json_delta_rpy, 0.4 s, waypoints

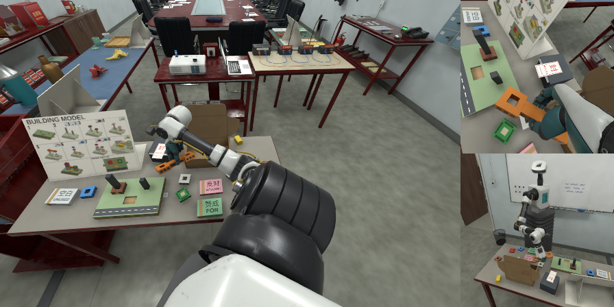R 450 -411 135, -28 35 -89, 84 -35 -41, 22, tips 15 30 124, 24 67 125, 6 67 125, -10 43 56, -22 41 51. Base. Head -65 48. Camera 27 -74 729, 28 -60 -75, -90 -43 0

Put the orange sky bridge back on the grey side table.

{"arm": {"position": {"x": -44.9, "y": -44.2, "z": 2.1}, "rotation": {"roll": -6.7, "pitch": 5.5, "yaw": -23.9}, "grip": 0.07, "thumb": {"thumb_x": 3.2, "thumb_y": 30.9, "thumb_z": -13.0}, "index": {"index_x": -2.1, "index_y": -16.8, "index_z": -6.0}, "middle": {"middle_x": -0.7, "middle_y": -15.2, "middle_z": -6.2}, "ring": {"ring_x": -0.1, "ring_y": 0.3, "ring_z": -0.2}, "little": {"little_x": 0.7, "little_y": -0.8, "little_z": 0.9}}, "base": {"forward": -0.2, "left": -0.2, "turn_left": 0.0}}
